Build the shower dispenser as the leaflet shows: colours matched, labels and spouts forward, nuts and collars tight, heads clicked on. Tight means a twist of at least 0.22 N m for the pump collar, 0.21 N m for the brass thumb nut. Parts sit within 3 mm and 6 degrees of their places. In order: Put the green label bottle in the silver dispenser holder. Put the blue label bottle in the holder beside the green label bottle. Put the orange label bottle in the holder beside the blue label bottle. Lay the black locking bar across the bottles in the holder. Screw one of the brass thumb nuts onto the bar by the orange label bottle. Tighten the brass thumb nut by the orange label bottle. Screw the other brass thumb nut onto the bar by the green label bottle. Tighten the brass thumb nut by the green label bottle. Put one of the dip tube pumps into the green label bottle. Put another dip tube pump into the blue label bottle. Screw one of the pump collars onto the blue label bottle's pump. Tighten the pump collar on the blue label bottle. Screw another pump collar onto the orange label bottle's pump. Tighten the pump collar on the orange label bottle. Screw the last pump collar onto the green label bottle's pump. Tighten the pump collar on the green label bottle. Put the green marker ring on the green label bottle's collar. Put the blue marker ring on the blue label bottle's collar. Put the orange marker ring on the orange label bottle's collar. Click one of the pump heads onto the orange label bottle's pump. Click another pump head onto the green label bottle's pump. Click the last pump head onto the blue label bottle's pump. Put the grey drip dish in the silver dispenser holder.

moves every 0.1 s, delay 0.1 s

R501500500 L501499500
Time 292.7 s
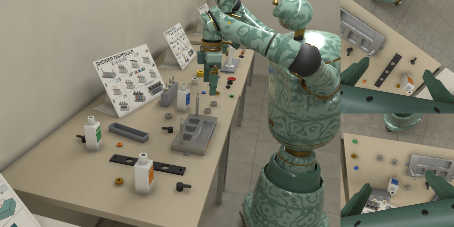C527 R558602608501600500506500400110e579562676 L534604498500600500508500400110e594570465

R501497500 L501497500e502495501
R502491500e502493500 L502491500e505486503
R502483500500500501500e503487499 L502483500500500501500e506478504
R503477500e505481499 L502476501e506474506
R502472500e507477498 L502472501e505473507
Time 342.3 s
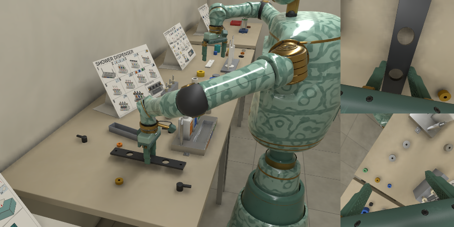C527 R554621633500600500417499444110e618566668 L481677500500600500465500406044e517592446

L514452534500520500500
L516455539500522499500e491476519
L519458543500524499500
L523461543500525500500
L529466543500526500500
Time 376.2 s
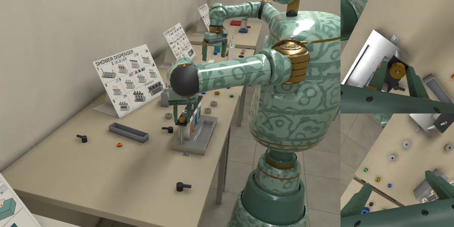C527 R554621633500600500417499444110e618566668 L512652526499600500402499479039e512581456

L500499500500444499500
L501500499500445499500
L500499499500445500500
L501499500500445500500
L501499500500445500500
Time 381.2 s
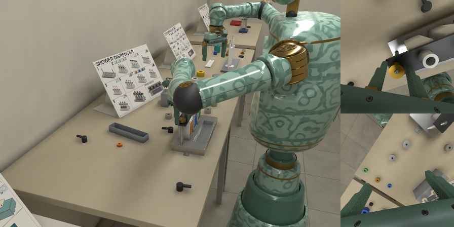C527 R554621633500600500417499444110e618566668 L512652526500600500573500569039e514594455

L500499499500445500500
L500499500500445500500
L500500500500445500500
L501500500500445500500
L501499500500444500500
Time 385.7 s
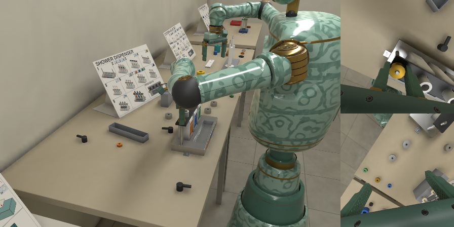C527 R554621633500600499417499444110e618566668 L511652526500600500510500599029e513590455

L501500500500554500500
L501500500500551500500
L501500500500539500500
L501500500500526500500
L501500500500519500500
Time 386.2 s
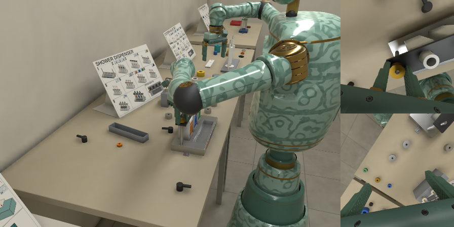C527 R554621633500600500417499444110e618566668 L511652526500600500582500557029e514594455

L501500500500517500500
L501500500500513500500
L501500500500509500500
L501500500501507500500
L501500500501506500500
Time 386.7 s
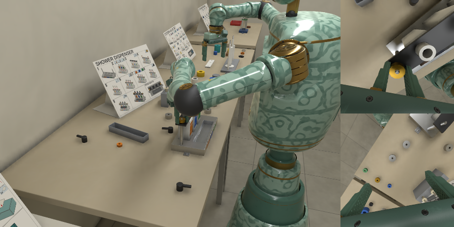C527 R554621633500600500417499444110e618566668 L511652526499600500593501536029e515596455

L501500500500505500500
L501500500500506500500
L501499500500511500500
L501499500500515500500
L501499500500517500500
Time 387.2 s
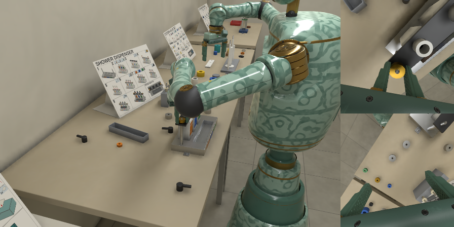C527 R554621633500600500417499444110e618566668 L511652526499600500598501520027e515596454

L501500500500518500500
L501500501500519500500
L501500500500500500500
hold
hold
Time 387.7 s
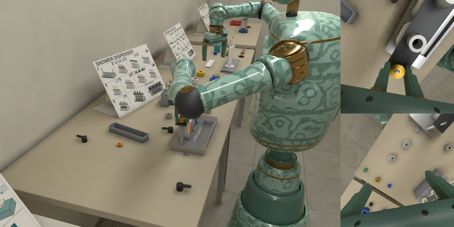C527 R554621633500600500417499444110e618566668 L511652526499600500600501503027e515598454

hold
hold
L501499500500498500515
L501499500500499500512
hold
L500500499
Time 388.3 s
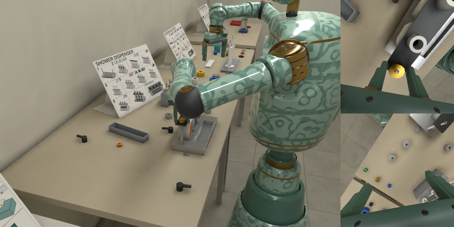C527 R554621633500600500417499444110e618566668 L512652526499600500600501504039e515597454

L500500499500499500500
hold
hold
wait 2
R505500512500501500500 L499487499500499500500
R509502527500503500500 L497474495500497500500
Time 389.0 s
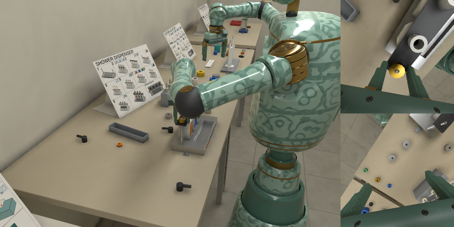C527 R554621633500600500417499444110e618566668 L512652526499600500600501505039e515597454

R513511539500506500500 L489469481500488500500
R515523544500507500500 L480471466500478500500
R514534542501508500500 L476475458500472499500
R512542537501509500460 L478477455499469499500
R510549531500509500460 L484478455499468499500
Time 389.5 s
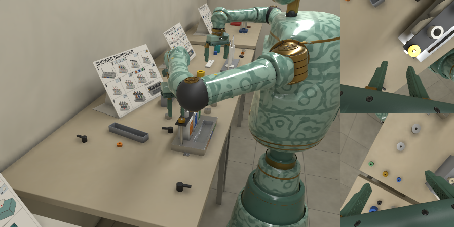C527 R561630653499600499412499453110e632573668 L504638514499600501594500533039e517586443

R509552527500510500460 L491478456499468500500
R509553525501510500483 L499478455499469500500
R508554524501509500500 L507478454500469500500
R506554521501508500500 L514479453500469500500
R505553517500508501500 L519481454499471499500
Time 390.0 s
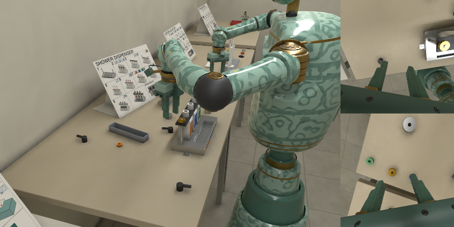C527 R566658668500600499405500469052e633577668 L502626490499600501560500580039e529576423

R504546511500506501500 L518488461499477499500
R502536505500504501500 L515495470499484499500
R500520501 L509499483499491499500
R499507500 L503500493
hold
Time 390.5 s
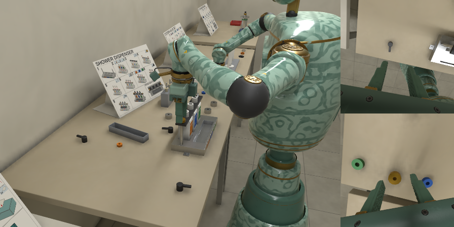C527 R568679673500600499402500478052e626581668 L510621472500600501527500596039e544574409

hold
hold
R502500500 L500500500
R504501501
R505502501
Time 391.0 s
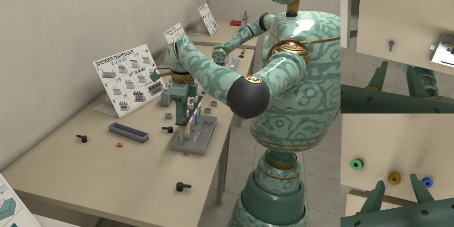C527 R568679673500600500402500478052e626581668 L510621472500600500527500596039e544574409

R504502501
R503503500
R501504500
R500504500
R500504500
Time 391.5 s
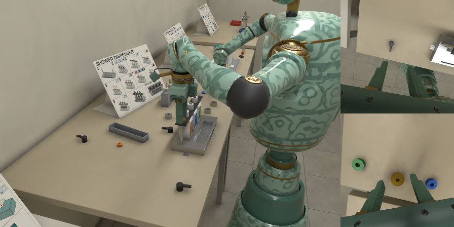C527 R569681674500600500402500478052e626581668 L510621472500600500527500596039e544574409

R500504500
R500504500
R500505499
R500505499
R500504500
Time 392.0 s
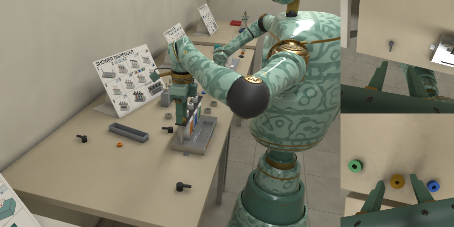C527 R569684674500600500402500478052e625582668 L510621472500600500527500596039e544574409

R500504500
hold
hold
hold
R500499501500500500460
R500499501500500500460
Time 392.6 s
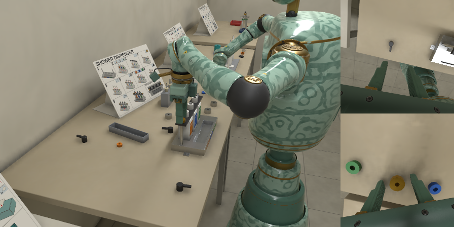C527 R569685674500600500402500478052e624583668 L510621472500600500527500596039e544574409

R500500501500500500461
hold
hold
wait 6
R496490495500498500500
R490479488501494500500
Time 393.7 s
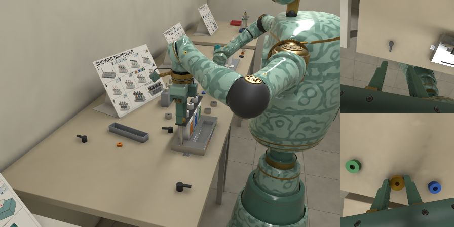C527 R569685674500600500403500478029e624583668 L510621472500600500527500596039e544574409

R479473477501487500500
R470473466500481500500e481491501
R465475460500476499500
R464476459500474499500
R467477457500472500500
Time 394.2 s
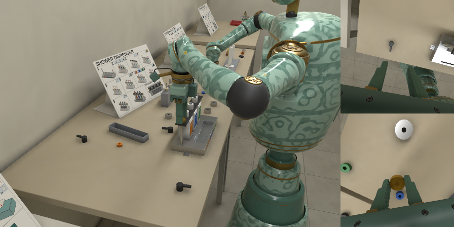C527 R555671658500600501415500448029e617579668 L510621472500600500527500596039e544574409

R470476456500471500500
R472475453500470500500
R476476451500470500500
R480477450500470500500
R484477449500471500500
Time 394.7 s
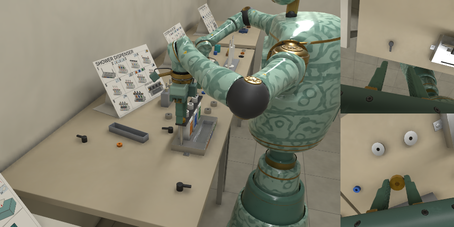C527 R539659633500600501455501411029e599573665 L509621472500600500527500596039e544574409

R488476447499471500500
R491477447500472500500
R493478446500474500500
R495480447500477500500
R496486457499483500500
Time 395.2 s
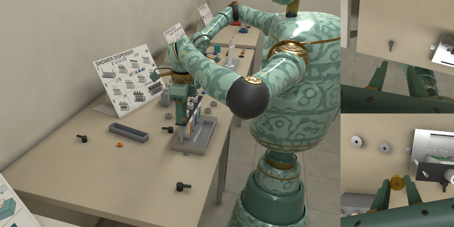C527 R533647605500600501505501400029e581566656 L510621472500600500527500596039e544574409

R498493468499488499500
R499498480499493500500
R499500490500497500500
R500500496500499500500
hold
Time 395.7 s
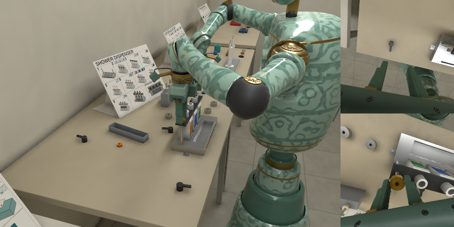C527 R532644592500600500521500402029e571564648 L510621472500600500527500596039e544574409

hold
hold
R500500501
R501501502
R501503502
R501504501
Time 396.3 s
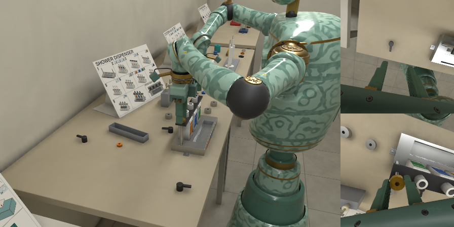C527 R532645592500600500521500402029e571564648 L510621472500600500527500596039e544574409

R500505500
R500505500
R501505500
R501504500
R500504500
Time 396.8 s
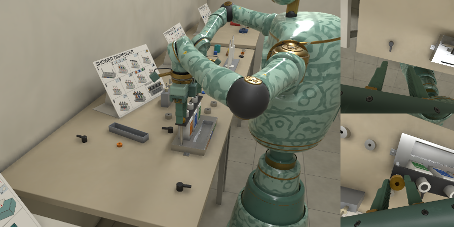C527 R532647592500600500521500402029e570565648 L510621472500600500527500596039e544574409

R500505500
R500505500
R500505500
R500504500
R500504500
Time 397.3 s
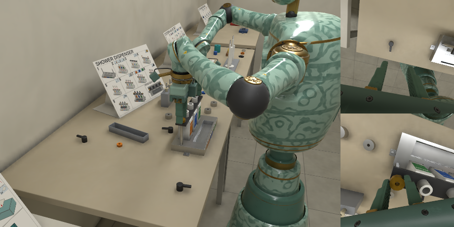C527 R532650592500600500521500402029e570567647 L510621472500600500527500596039e544574409

R500503500
hold
R500501500
hold
R500500500
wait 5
R500500500500522501500
R500500500500544501500
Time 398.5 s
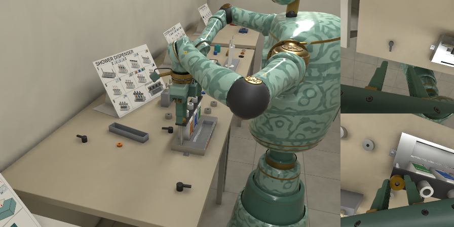C527 R532651592500600500521500402029e569568647 L510621472500600500527500596039e544574409

R500500500499552500500
R500500500499553500500
R500500500499553500500
R500500501499553500500
R500499501499553500500
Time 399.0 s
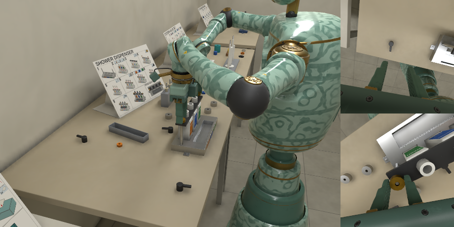C527 R533651592500600500436501423029e570573649 L510621472500600500527500596039e544574409

R500499501499553500500
R500499501500553501500
R500499501500553501500
R500499501499553500500
R499499501499553500500
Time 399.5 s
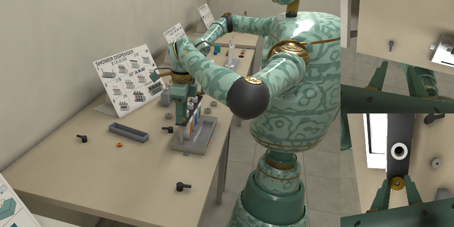C527 R533651592500600500401500512029e572579650 L510621472500600500527500596039e544574409

R499499501500553500500
R499499501500553500500
R499499501500553500500
R499499501500553500500
R499499501499553501500
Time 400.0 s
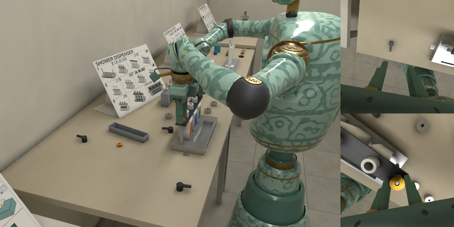C527 R533651592500600500456500590029e573586651 L510621472500600500527500596039e544574409

R499499501499553501500
R499499501500553500500
R499499501500553500500
R499499501499553500500
R499499502499554501500
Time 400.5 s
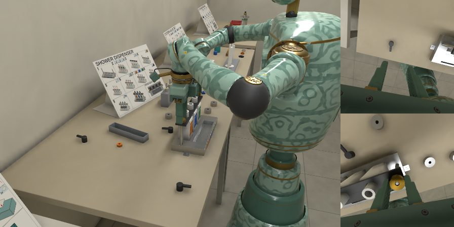C527 R533651592500600500551499586029e575594650 L510621472500600500527500596039e544574409

R499499502500553501500
R500500501500552500500
R500500500499553500500
R500500499499550500500e501506498
R499500499499531500500
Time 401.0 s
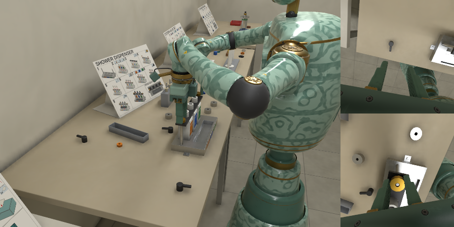C527 R533652592500600500600500504027e577601649 L510621472500600500527500596039e544574409

hold
R499500500500501500500
hold
hold
R499501500500494500514
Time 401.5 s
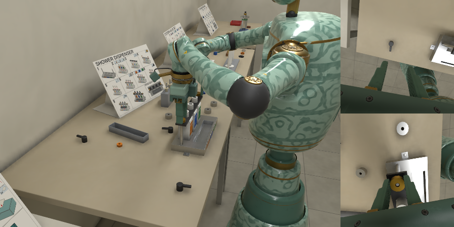C527 R533652592500600500597500476027e577602649 L510621472500600500527500596039e544574409

R499502500500486500512
R499502500500469500500
R500500499500452500500
R501499499501445501500
R501499500501444501500
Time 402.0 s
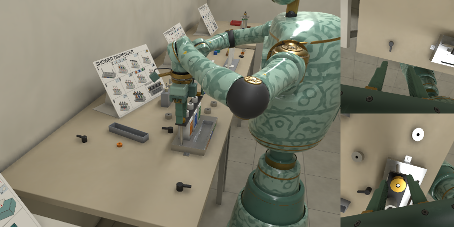C527 R532652592500600500596500530039e576598650 L510621472500600500527500596039e544574409

R500499500500444500500
R500499500500444500500
R500500500501444500500
R501500500501444500500
R501499499500445500500
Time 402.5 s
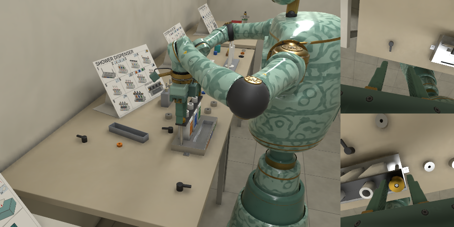C527 R532652592500600501522499597039e574590651 L510621472500600500527500596039e544574409

R501499499500445500500
R500499500501444500500
R500499500501444500500
R500500500500445500500
R501500500500445500500
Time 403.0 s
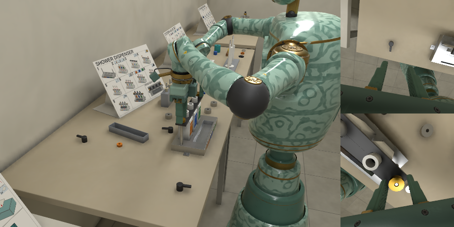C527 R532652592500600501427500568039e572582650 L510621472500600500527500596039e544574409

R501499500500444500500
R501499500500444500500
R500500500500445500500
R500500500500445500500
R500499500501444500500
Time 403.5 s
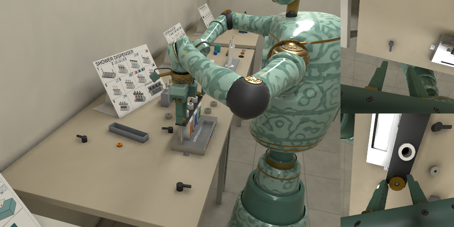C527 R532652592500600500404500472039e571575650 L510621472500600500527500596039e544574409

R501499500501444500500
R501500500500445500500
R501500500500444500500
R500499500500444500500
R500499499501448500461
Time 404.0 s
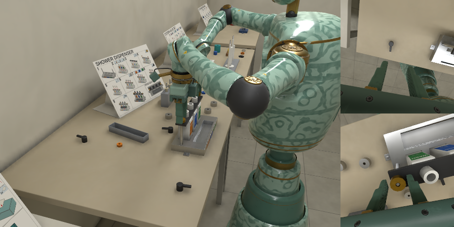C527 R533652592500600500477500403039e570569648 L510621472500600500527500596039e544574409

R501500500501468500500
R500500501500492500500
R500500501500521500500
R500500501500543500500
R500500501500552500500
